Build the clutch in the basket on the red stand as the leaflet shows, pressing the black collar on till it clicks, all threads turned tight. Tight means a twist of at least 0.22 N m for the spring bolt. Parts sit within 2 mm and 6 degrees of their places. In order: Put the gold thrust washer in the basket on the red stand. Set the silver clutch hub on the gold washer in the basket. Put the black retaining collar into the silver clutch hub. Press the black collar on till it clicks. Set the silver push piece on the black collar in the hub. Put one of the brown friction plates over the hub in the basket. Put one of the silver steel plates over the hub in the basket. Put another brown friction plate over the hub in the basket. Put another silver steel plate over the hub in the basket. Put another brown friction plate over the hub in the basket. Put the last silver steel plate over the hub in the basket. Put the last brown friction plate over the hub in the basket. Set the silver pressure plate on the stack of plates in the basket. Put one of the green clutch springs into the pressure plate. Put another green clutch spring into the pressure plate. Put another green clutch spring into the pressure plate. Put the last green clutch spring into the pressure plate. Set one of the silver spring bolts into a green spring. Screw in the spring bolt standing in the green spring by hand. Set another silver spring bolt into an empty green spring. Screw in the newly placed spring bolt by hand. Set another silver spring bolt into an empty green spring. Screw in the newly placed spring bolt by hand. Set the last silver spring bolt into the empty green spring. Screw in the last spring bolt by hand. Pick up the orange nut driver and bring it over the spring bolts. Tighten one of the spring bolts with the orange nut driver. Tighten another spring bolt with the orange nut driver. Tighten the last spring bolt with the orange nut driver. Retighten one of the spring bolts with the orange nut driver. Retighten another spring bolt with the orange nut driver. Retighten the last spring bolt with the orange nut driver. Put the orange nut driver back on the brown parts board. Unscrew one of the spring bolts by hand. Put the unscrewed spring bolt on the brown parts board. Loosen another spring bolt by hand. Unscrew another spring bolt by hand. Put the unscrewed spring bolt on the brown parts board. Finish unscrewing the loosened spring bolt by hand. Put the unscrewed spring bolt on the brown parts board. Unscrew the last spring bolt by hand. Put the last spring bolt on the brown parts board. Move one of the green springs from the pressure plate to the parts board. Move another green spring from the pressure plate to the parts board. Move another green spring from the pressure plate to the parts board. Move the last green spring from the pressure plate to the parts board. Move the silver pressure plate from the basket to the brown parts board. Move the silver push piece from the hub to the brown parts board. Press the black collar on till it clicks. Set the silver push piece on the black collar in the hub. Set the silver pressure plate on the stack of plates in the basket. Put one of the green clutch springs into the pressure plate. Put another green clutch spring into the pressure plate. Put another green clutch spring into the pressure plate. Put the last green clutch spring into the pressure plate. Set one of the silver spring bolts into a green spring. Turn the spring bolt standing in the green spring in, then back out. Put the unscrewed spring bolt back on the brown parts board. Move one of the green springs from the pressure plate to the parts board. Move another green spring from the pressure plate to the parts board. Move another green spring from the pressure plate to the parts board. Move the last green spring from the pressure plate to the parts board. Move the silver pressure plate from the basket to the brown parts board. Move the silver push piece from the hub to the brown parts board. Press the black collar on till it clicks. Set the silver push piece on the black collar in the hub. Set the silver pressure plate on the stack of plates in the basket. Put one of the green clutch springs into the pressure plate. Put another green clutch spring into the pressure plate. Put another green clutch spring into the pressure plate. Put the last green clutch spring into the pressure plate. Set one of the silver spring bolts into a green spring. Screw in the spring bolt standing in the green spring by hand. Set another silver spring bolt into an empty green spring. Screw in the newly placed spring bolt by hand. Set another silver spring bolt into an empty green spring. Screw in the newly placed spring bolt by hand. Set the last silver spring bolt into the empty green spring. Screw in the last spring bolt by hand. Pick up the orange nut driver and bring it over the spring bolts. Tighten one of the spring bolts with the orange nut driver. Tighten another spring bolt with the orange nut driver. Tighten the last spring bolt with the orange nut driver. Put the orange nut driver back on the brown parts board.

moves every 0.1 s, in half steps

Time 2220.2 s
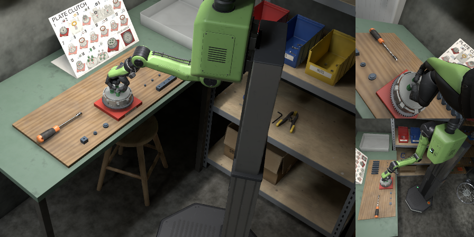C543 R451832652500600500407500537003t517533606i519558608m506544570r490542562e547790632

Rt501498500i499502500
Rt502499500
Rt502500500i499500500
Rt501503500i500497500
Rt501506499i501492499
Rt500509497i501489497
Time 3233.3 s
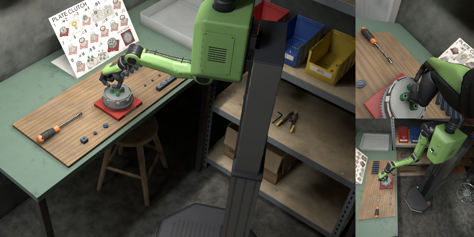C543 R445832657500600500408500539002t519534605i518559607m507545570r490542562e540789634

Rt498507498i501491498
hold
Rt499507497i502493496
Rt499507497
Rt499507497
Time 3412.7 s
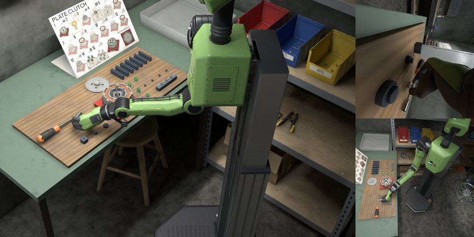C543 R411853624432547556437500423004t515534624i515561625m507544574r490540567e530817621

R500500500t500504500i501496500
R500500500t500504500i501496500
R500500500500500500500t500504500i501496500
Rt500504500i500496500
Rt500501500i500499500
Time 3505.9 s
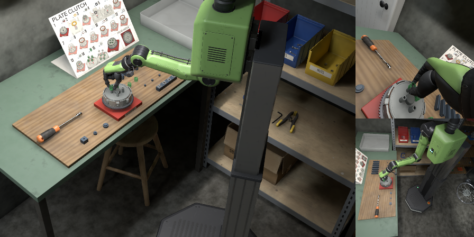C543 R445829656489599503408488537004t515532625i516559626m506544564r490542558e545790633

R496504500493506486500
R496504500493506486500
R498504500495504488500
R500510500498502492500
R500514500
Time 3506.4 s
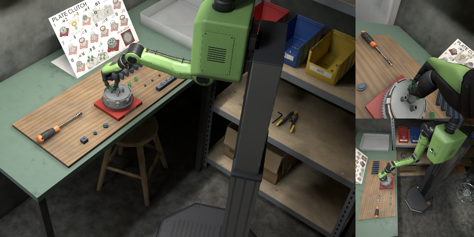C543 R444831656498600499408499540004t515532625i516559626m506544564r490542558e540790633

R500510500
R500504500
Rt501508497i502492497
Rt500506498i501493498m500500501
Rm500500502r500500501
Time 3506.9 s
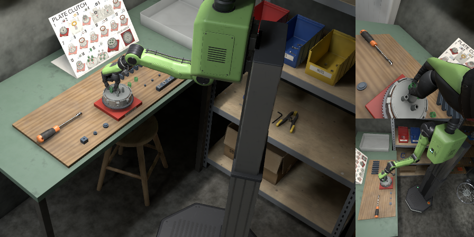C543 R444832656498600499408499540005t515532625i516559626m506544565r490542558e540790633

Rt501506499m500500503r500500502
hold
hold
Rt500503499i500496499
Rt500500499i500499500m500500499r500500499
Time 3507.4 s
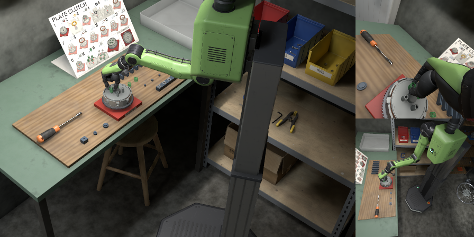C543 R444832656498600499408499540005t515532625i515560627m506544567r490542560e540790633

Rt500498500i500501500
Rt500497500i500502500
Rt500496500i500504499
Rt500492500i499509499m500500502r500499502
Rt500492500i499506499r500499504
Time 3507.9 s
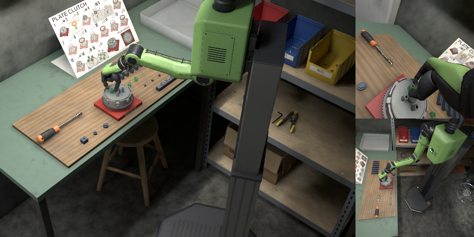C543 R444832656498600499408499540013t515527624i515566626m507544568r490541560e540790633

Rm500501503r500499505
Rt500496500i500499500m500500502r500499504
Rm500500502r500499503
R500492500m500500502r500500502
R500480500m500500502
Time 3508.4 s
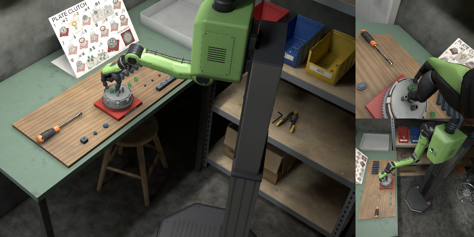C543 R444831656498600499408499540018t515523624i515567626m507544571r490540566e540790633

R507470510500504500500t501497501i500501500m500500502
R518468529500512500500t500501501m500500502
R531488552500520498500t500504500
R542516574500526498500m499500502
R549538585502528498500
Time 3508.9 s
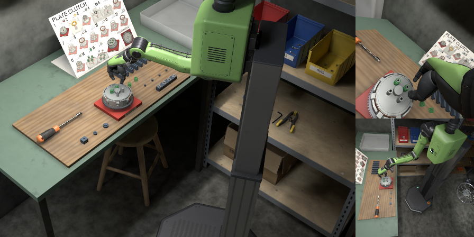C543 R451829668499600499416499554016t515525624i515568626m506544573r490540566e544789641

R549546591502530498500m500499501
R545548588500528498500
R539544584500526500500
R532536568500522500500
R523526551500516500500
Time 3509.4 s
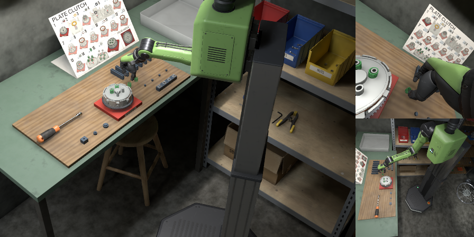C543 R461840687500600499430500571015t515525624i515568626m507543574r490540566e551785653

R514514529
R505504514502502500500
hold
hold
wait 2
R498512498500498500500
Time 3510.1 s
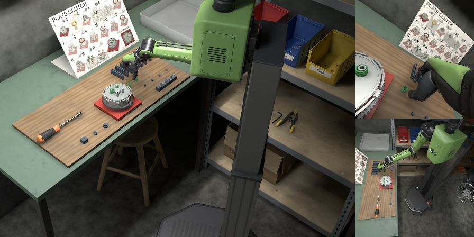C543 R462842690500600500431500573015t515525624i515568626m507543574r490540566e551784655

R494526498500496500500
R492540496500494500500
R492546496500492500500
R496542496500492500500
R498530498
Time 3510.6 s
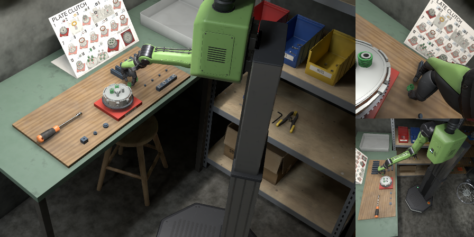C543 R461851689500600500427500569015t515525624i515568626m507543574r490540566e548785652

R500516500500498500500
hold
hold
Rt500504500i500494500
Rt500505500
Ri500493500
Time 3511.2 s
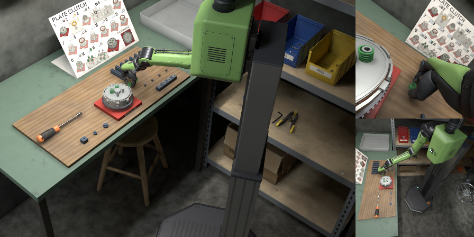C543 R461853689500600500427500568010t515528624i515564626m507543574r490540566e547785652

Rt500504500i501493500
Rt500504500i501493500
Rt500504500i501493500
Rt500503499i501495498
Rt500507497i501491496m500500497r500500497
